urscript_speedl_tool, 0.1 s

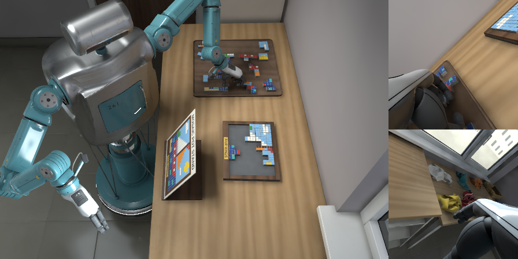R -332 1069 428, 0 100 0, 65 0 -76, 96, tips 15 -12 123, 21 106 124, 4 106 125. L 165 1255 1139, 1 100 0, -100 1 0, 17, tips 17 -25 107, 17 -69 108, 6 -43 74. Base. Camera 1299, -1 82 58, 100 2 0

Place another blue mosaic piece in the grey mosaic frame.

speedl(in_tool([0.000, 0.000, 0.000, 0.00, 0.00, 0.00]), a=5) # right
rq_move(0) # right
set_thumb([0.000, 0.000, 0.000]) # right
set_index([0.000, 0.000, 0.000]) # right
set_middle([0.000, 0.000, 0.000]) # right
speedl(in_tool([-0.267, 0.087, 0.013, -0.02, -0.03, -0.07]), a=5) # left
rq_move(210) # left
set_thumb([0.000, 0.000, 0.000]) # left
set_index([0.000, 0.000, 0.000]) # left
set_middle([0.000, 0.000, 0.000]) # left
set_base([0.000, 0.000, 0.00])
